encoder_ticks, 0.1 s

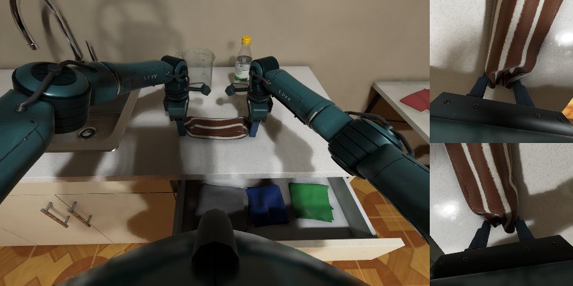R joints 66 8 -55 44 -128 91 -62, 611 -124 925, 1 2 -100, 100 0 1, 50. L joints 86 5 -117 37 -69 71 -61, 616 109 923, 0 -1 -100, -100 1 0, 50. Torso joints 477. Base. Head 0 48. Camera 108 0 1403, 67 0 -74, 0 -100 0
2795,2137,1420,2547,594,3085,1344,50,3029,2102,721,2469,1260,2855,1351,50,477,0,0,2048,2049,2594

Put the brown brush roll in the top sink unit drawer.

2796,2136,1420,2547,594,3085,1344,47,3029,2102,721,2469,1260,2855,1351,47,477,0,0,2048,2049,2593
